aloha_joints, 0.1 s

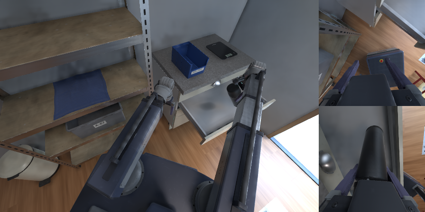R joints 12 143 141 2 -91 50, 718 -301 749, -1 4 -100, -88 -47 -2, 73. L joints -7 2 6 0 -90 0, 455 120 749, -1 0 -100, -12 -99 0, 80. Torso joints 499. Camera 29 21 1438, 54 17 -83, 30 -95 0
[-0.122, 0.002, 0.006, -0.002, -1.577, -0.002, 1.00, 0.207, 0.143, 0.141, 0.040, -1.584, 0.873, 0.91, 0.499]

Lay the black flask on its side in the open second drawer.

[-0.122, 0.002, 0.006, -0.002, -1.576, -0.002, 1.00, 0.177, 0.133, 0.131, -0.041, -1.510, 0.796, 0.79, 0.499]
